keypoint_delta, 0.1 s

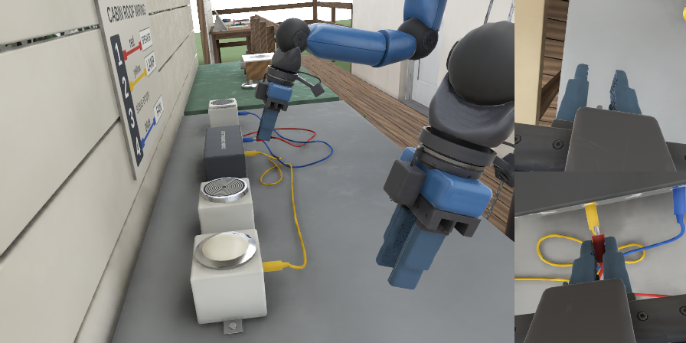R -6 297 893, -34 94 -3, -9 0 100, 12. L 133 284 362, -34 94 -3, -9 0 100, 26. Base. Camera 383, -3 40 92, 100 8 0

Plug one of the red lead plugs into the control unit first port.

R500513477499501512501501489 L500500500 B500500500
